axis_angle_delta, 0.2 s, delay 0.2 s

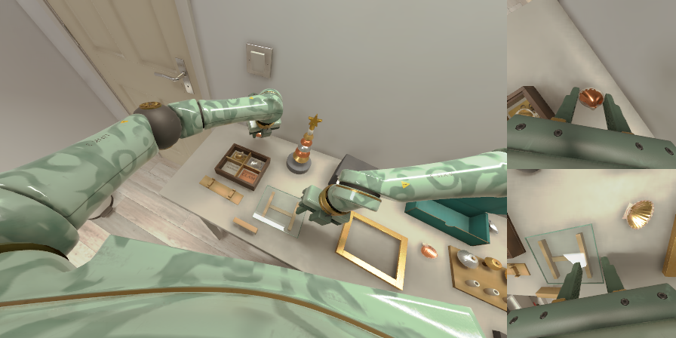R 310 -113 57, 6 23 -97, -24 -94 -23, 33. L 613 72 57, 38 15 -91, 42 -91 3, 41. Base. Camera 121 12 552, 54 10 -84, 18 -98 0

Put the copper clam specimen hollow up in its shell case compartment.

right position: 0.0 0.0 0.0
left position: -2.1 0.3 1.2; rotation: 0.26 0.34 -0.91 31.0; gripper: 3.9
